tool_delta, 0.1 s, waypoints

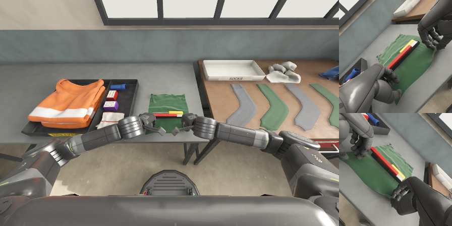R 86 547 285, -1 100 0, -21 0 98, 0, tips 16 42 122, 21 56 125, 4 55 124, -12 52 122, -27 54 109. L -94 537 281, 1 100 0, -20 0 -98, 16, tips 15 -32 125, 21 -63 126, 4 -62 126, -13 -63 122, -28 -65 110. Base. Head 0 52. Camera 562, 0 82 58, 100 0 0

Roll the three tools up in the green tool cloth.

R500500500500499499500t501513495i499489496m500497499r500501500l500501500 L500502499502500500512t500507500i500493500m500492500r500493500l500493500 B501500500 E499500
